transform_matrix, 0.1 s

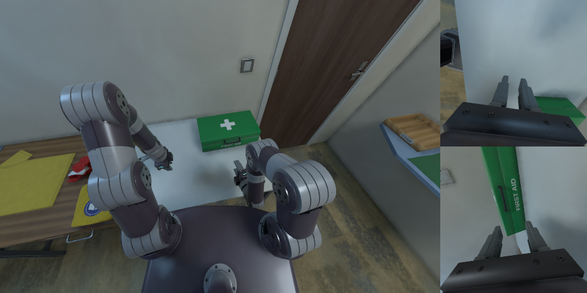R 391 -91 123, 91 26 -31, -31 -6 -95, 50. L 366 263 174, 13 -3 -99, 97 21 12, 24. Base. Head 0 54. Camera 7 1 843, 59 0 -81, 0 -100 0
right matrix: 0.271 -0.308 0.912 0.391 -0.962 -0.063 0.264 -0.091 -0.024 -0.949 -0.314 0.123; gripper: 0.050
left matrix: -0.201 0.971 0.127 0.366 0.978 0.206 -0.027 0.263 -0.052 0.119 -0.992 0.174; gripper: 0.024
base: 0.000 0.000 0.000
head: 0.001 0.950

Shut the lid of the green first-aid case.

right matrix: 0.271 -0.313 0.910 0.393 -0.962 -0.063 0.264 -0.091 -0.025 -0.948 -0.319 0.122
left matrix: -0.201 0.972 0.124 0.368 0.978 0.206 -0.027 0.263 -0.052 0.116 -0.992 0.173
base: -0.009 0.000 0.000
head: -0.001 0.949
